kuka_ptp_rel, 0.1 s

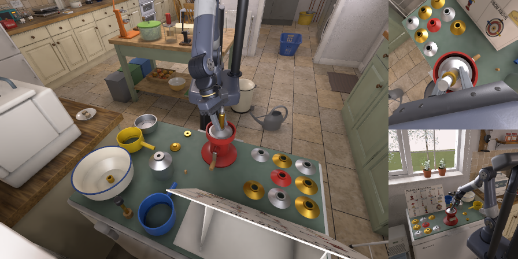R joints 0 26 105 33 39 101, 483 77 181, 24 34 -91, 82 -58 0, 30. Torso joints 580. Base. Camera 991 58 645, -71 -12 -69, -12 99 -5

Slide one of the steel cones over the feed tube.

PTP_REL {A1 0.11, A2 -0.09, A3 0.14, A4 0.08, A5 -0.11, A6 -0.16}
GRIP(46.8)
